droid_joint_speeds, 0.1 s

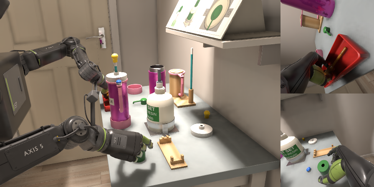R joints 40 83 -49 128 46 -36 104, 469 -252 59, 31 67 -67, 91 -42 0, 51, tips 15 1 125, 15 92 126, 6 44 74, -10 40 66, -21 39 60. L joints 100 47 -110 126 47 -104 70, 434 280 27, -8 61 -79, -99 -9 3, 9, tips 18 -30 124, 17 -63 126, 6 -45 62, -10 -43 56, -22 -41 51. Torso joints 237. Base. Camera 382 -857 446, 17 92 -34, 98 -20 -5

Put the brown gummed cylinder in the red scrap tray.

[0.00, 0.00, 0.00, 0.00, 0.00, 0.00, 0.00, 0.47, 0.000, 0.000, 0.000, 0.000, 0.000, 0.000, 0.000, 0.000, 0.000, 0.000, 0.000, 0.000, 0.000, 0.000, 0.000, -0.04, 0.00, -0.02, 0.01, -0.04, 0.01, 0.03, 1.00, 0.000, 0.000, 0.000, 0.000, 0.000, 0.000, 0.000, 0.000, 0.000, 0.000, 0.000, 0.000, 0.000, 0.000, 0.000, 0.000, 0.000, 0.000, 0.00]
